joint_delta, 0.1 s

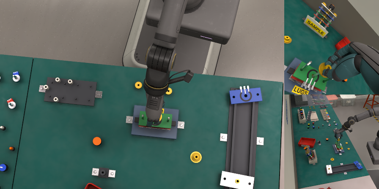R joints -31 1 -31 113 6 28 -3, 507 25 134, 3 6 -100, 100 -1 3, 8, tips 12 29 104, 18 48 106, 3 50 104. Torso joints 429. Base. Camera 703 50 1344, -20 -6 -98, -27 96 -1

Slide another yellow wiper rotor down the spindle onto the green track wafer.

R504516502523526464478492t502508498i499493497m500500500
